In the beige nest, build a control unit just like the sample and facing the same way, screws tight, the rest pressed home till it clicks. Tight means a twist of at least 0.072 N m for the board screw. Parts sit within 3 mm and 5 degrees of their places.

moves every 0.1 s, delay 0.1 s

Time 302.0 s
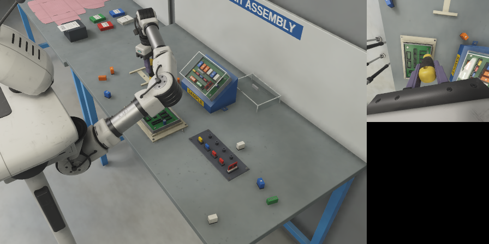C543 R463714564501600500570499572031e482674477

R498503500500562501500
R498503500500561500500e501504503
R498503501500561500500
R498503501500562500500e502506503
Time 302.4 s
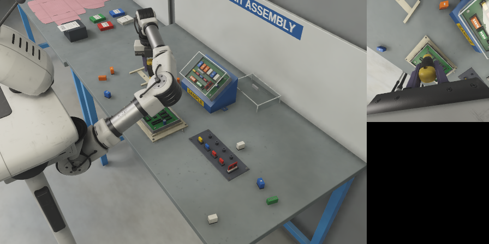C543 R462714564501600500600499490031e482674477

R498503501500562500500
R499503502501561500500e501502501
R500503502501562500500e500501501
R500503502501562500500e501504502
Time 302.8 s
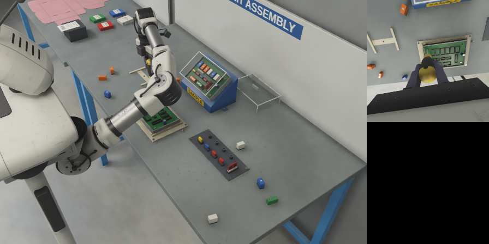C543 R462714564501600500554499416031e482674478

R500503502501562500500e501502500
R501503502501561500500e500500500
R501502502501553500500e501503501
R501497501500512500500
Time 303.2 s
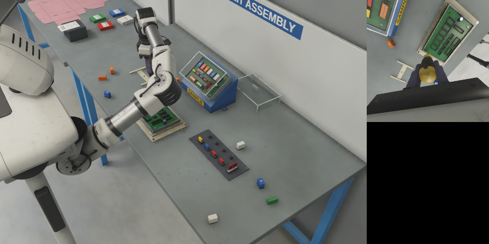C543 R462714565500600500469500405031e482674478

R500492500499467501500
R499492499499445501500
R499496498500441500500
R500500498500440500500
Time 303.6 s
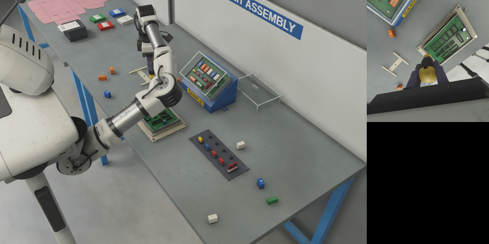C543 R462712565500600499515499401031e482677480

R500500498499440500500
R500500499499440501500
R501500499500440501500e502506501
R502500498500440500500e501498497
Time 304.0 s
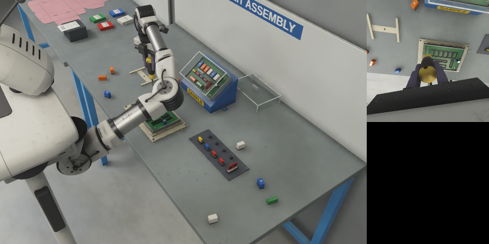C543 R462712564500600499587500450031e484682482

R501499498500440500500
R501499499499440500500e500498499
R502501500499440501500e499497499
R502500501499440501500
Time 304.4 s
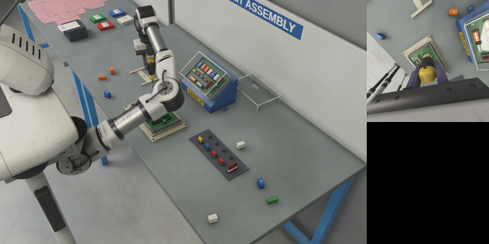C543 R462712563501600499593500537031e485682481

R502500501500439500500e500500500
R501500501500439500500
R501500501499440500500e500501501
R501502502499440500500e499497500
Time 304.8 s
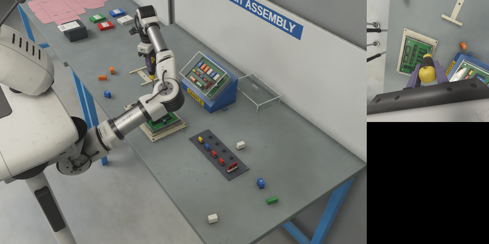C543 R463712564501600500529500596031e485683481

R501502502499440500500
R500502501499440501500e500502501
R499503502499440501500e499499501
R500505501500440500500
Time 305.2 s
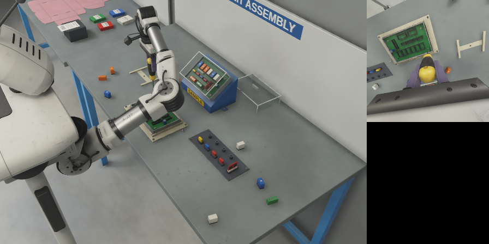C543 R463713565500600500444500583031e485683481

R499506501500443500500
R500504501499464500500
R500503501499487500500
hold
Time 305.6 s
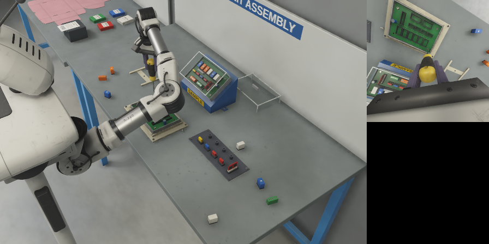C543 R463714565500600500405500531031e485685482

hold
R501503499500526500500
R501503499500551500500
R501503498500560500500
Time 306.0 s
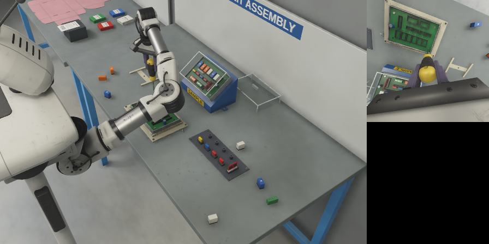C543 R463714565501600500415500553031e485685482

R501503498500561500500
R500503498500562500500
R500503498500562500500
R499503498500561500500
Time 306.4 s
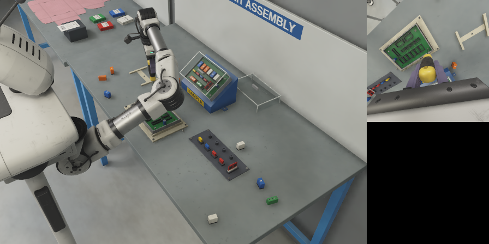C543 R463714564501600501488500599031e484680479

R499503498500561500500e494483494
R498503498500562500500e497491497
R498503499500562500500e499497499
R498503499500561501500e500500501
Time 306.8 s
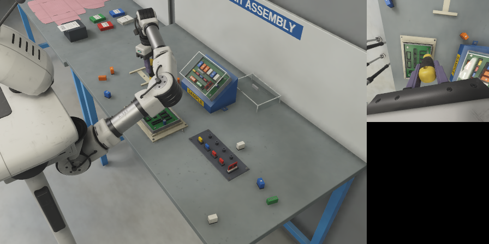C543 R463714564501600500570499571031e482674477

R498503500500561501500e500501501
R497503500500561500500e500502501
R497503501500562500500e500502502
R498503501500562501500e501503502
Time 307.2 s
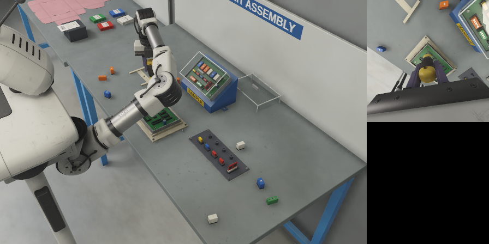C543 R462714564501600500599499490031e482674477

R499503501501561501500e501503502
R499503502501561501500
R499503502500561500500e500502502
R499503502500562500500e501503502
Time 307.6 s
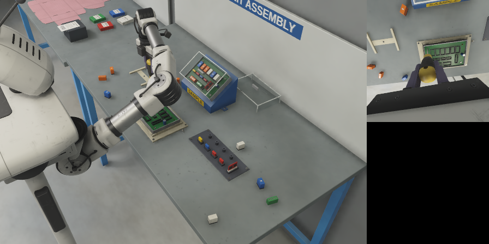C543 R462714564500600500554500416031e482673477

R500503502501562500500e502505502
R501503502501561500500
R501502502501553500500e501504501
R500497501500512500500
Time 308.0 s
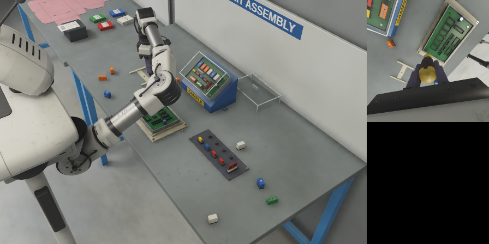C543 R462714565500600500469500405031e481674478

R499492500500467501500e504513505
R499492499500445501500e504509503
R500497498499441500500e503508502
R500500498499440500500
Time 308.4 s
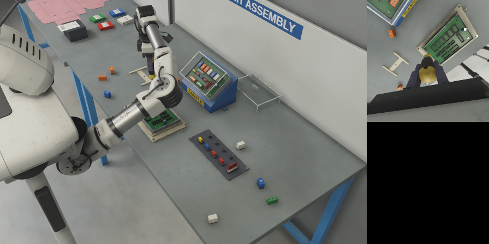C543 R462712565500600500515500401031e483678480

R500500498499440500500
R500499498500440500500
R501500499500439501500e502503498
R502500499499440501500
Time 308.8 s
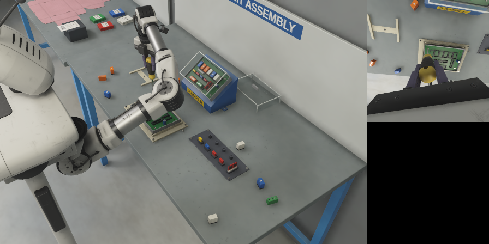C543 R462712564500600500587500450031e484682481

R502499499499440500500
R501500500499440500500e500499498
R502500500499440500500
R502499500500440501500e500498498
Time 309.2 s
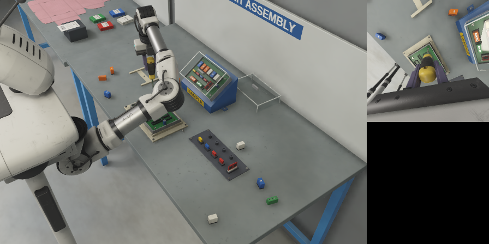C543 R463712564501600499593500536031e484683481

R502500501500439501500e500497498
R502501501499440500500
R501501501499440500500e500501501
R500502502499440500500e499499501
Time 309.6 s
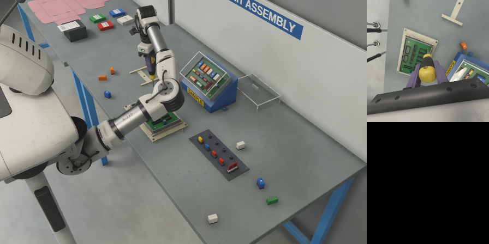C543 R463712564501600500529500596031e485683481

R501502501500440500500
R500502502499439501500e500500498
R500503502499439501500
R499504502499440500500e501505501
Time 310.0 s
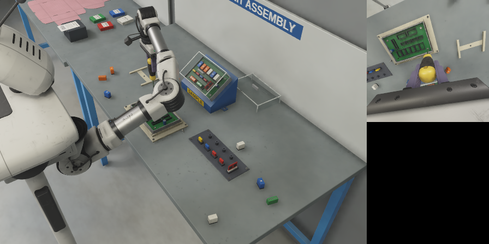C543 R464713565500600500443500582031e485683481

R499506501500444500500e500498499
R499504500500465500500e499494497
R500503500500487500500
R500503501499498500500
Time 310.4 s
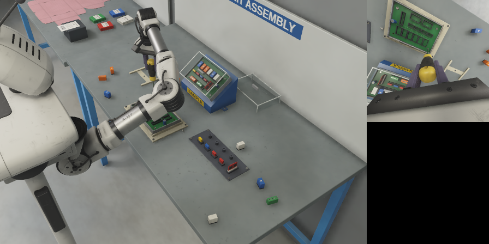C543 R463714565501600501405500531031e485683481

hold
R500503500500505500500
R501503499500525500500
R502503499500548500500
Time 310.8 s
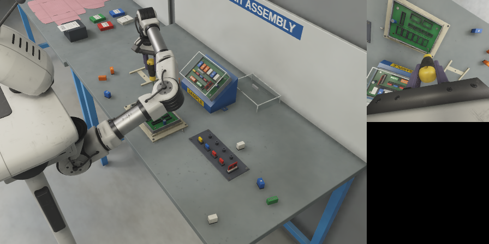C543 R463714565501600500407500537031e484682481

R501503498500559500500
R501503498500561500500
R500503498500561500500
R500503498500562500500
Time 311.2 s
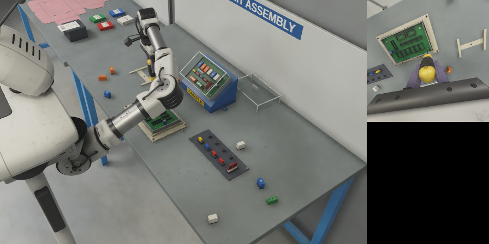C543 R463714564501600501466500594031e483678479

R499503498500562500500e499495497
R499503498500562500500
R498503498500561500500e501502500
R498503498500561500500
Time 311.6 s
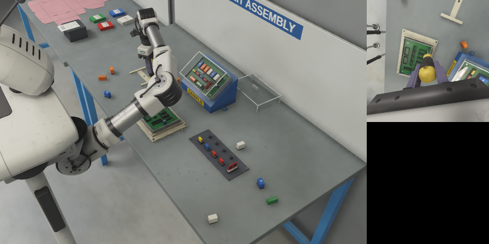C543 R463714564501600500553499585031e482674477

R498503499500562500500e501502501
R498503500500562501500e501502501
R497503500500561501500e501504503
R497503501500561500500e500502502
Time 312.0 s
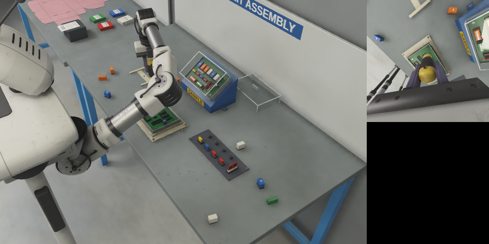C543 R463714563501600500599499512031e482674477

R497503501500562500500e501504503
R498503502501562501500e500502501
R499503502501561501500e500501501
R499503502501561501500e501502500
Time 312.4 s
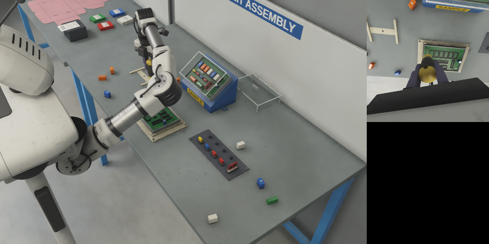C543 R462714564501600500571499430031e482674478

R499503502501562500500e501503501
R500503502501562500500e501503502
R501503503501561501500
R501502502501553501500e501503502
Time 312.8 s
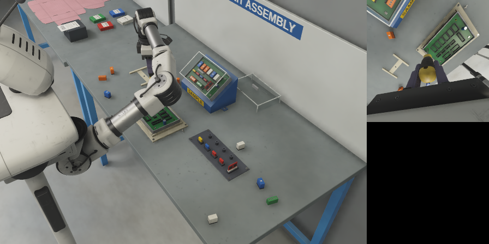C543 R462714565501600500490500401031e482674478

R500497501500512500500
R499492500500467500500e504513505
R499492499500445501500e504511504
R499496498499441501500e503508502
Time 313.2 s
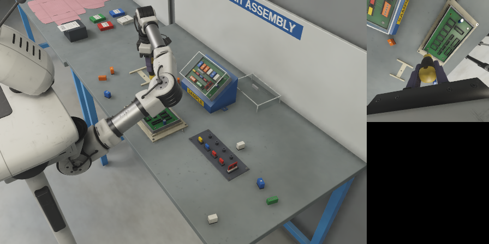C543 R462712565500600500493500400031e482677480

R500499498499440500500
R500500498500440500500
R501500498500440500500
R501500498499440500500e502506500
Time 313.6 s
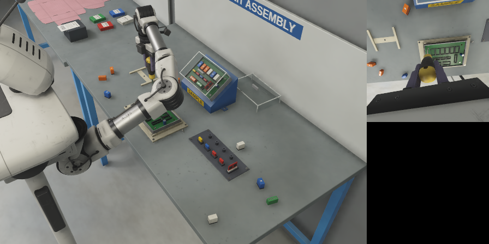C543 R462712564500600500573500432031e484681481

R501500499499440500500e500500500
R502500499499440501500
R502500500499440501500e500498498
R502500500499439500500
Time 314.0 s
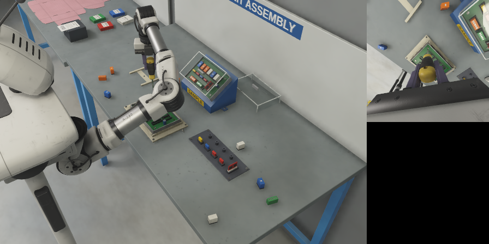C543 R462712563500600499599500515031e485683481

R502499500500439500500e501502500
R502500501500440501500e500498499
R502501501499440501500
R501501501499440500500e499499500
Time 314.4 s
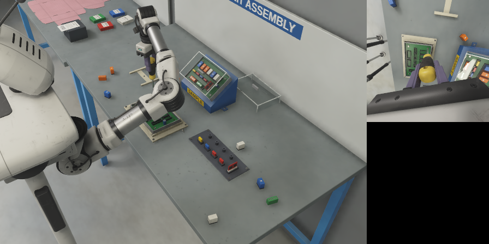C543 R463712564500600500550500587031e485682481

R500502502500440500500e499498500
R501501502500440500500
R500502502499440500500e500501501
R500503502499440500500e499499501
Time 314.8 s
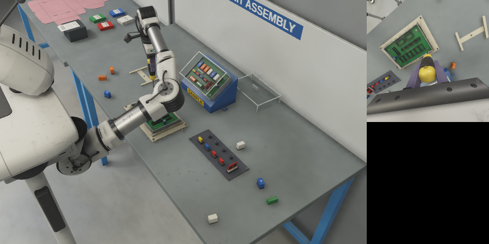C543 R463713564501600500463500593031e485683481

R499504502499440501500
R499506501499443501500e500500501
R499505501500464500500e499493498
R500503500500487500500
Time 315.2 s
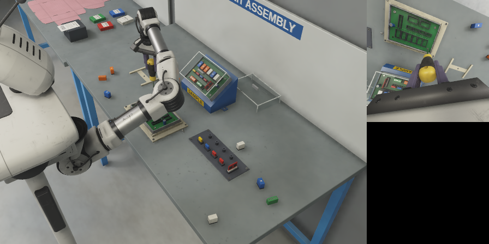C543 R463714565500600500406500535031e484683482

hold
hold
R501502499500526500500
R501502499501551499500
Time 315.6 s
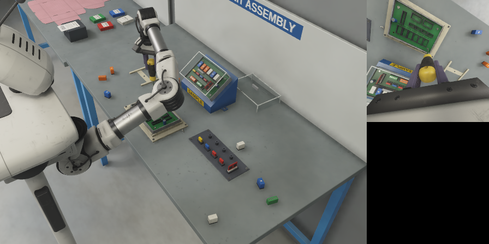C543 R463714565500600500406500534031e484682481

R501502498501560499500
R501503498500561500500
R500503498500561500500
R500503498500561500500
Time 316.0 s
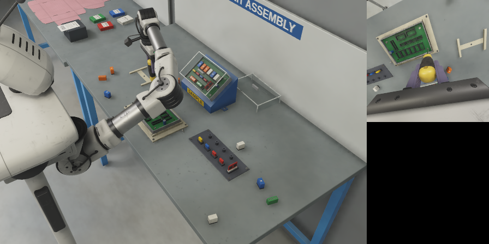C543 R463714565501600500466500594031e483677479

R499503498500562500500e499495497
R499503498500562500500
R498503498500561500500e501502500
R498503498500561500500
